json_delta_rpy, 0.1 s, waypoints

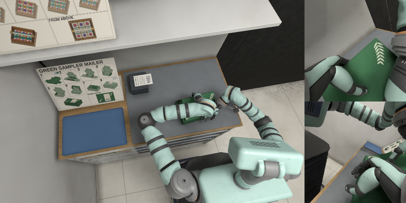R 393 -41 69, -39 9 -91, -1 99 10, 28, tips 13 19 104, 17 60 106, 3 60 105. L 489 13 128, -2 -15 -99, -100 -9 3, 52, tips 13 -10 106, 18 -74 107, 3 -76 106. Base. Camera 164 337 1060, 37 -7 -93, -18 -98 0

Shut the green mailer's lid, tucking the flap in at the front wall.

{"right": {"position": {"x": 0.1, "y": 0.7, "z": 0.0}, "rotation": {"roll": -0.2, "pitch": -0.1, "yaw": -0.3}, "grip": 0.34, "thumb": {"thumb_x": 0.6, "thumb_y": 0.2, "thumb_z": 0.6}, "index": {"index_x": 0.0, "index_y": 0.2, "index_z": 0.0}, "middle": {"middle_x": -0.2, "middle_y": 0.6, "middle_z": -0.7}}, "left": {"position": {"x": 1.0, "y": 0.0, "z": -9.2}, "rotation": {"roll": -0.2, "pitch": 2.5, "yaw": 0.0}, "grip": 0.77, "thumb": {"thumb_x": -1.0, "thumb_y": 5.1, "thumb_z": 0.0}, "index": {"index_x": 0.0, "index_y": -3.0, "index_z": 0.2}, "middle": {"middle_x": 0.0, "middle_y": -4.3, "middle_z": 0.0}}, "base": {"forward": -0.1, "left": -0.1, "turn_left": 0.0}}
